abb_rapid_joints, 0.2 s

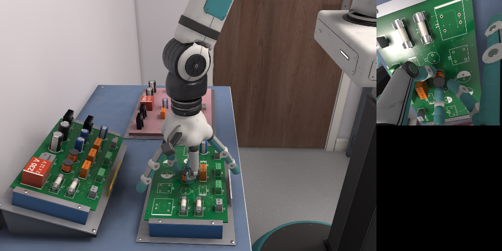R joints -30 44 108 1 26 99, 494 253 51, 1 1 -100, 34 -94 -1, 28, tips 0 -22 147, 104 -34 137, 13 18 147, -13 18 147, -100 -32 139. Torso joints 816. Base. Camera 455 846 516, 5 -86 -51, -100 -5 -1
MoveAbsJ [-30.0,44.3,108.2,1.0,26.4,99.1], vmax, fine, tool0;
g_MoveTo 27.6;
Set_thumb [0.0,-21.8,146.7];
Set_index [104.1,-33.8,136.8];
Set_middle [12.9,17.8,146.7];
Set_ring [-12.5,17.7,146.7];
Set_little [-100.2,-32.4,139.2];
Set_torso [815.9];
Set_base [0.0,0.0,0.0];

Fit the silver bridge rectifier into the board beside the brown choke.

MoveAbsJ [-29.6,42.5,109.2,0.9,27.3,99.3], vmax, fine, tool0;
g_MoveTo 28.1;
Set_thumb [0.0,-22.6,147.0];
Set_index [112.1,-36.8,129.8];
Set_middle [13.2,17.3,146.3];
Set_ring [-12.8,17.3,146.3];
Set_little [-111.1,-36.4,130.2];
Set_base [-0.1,-0.2,0.0];
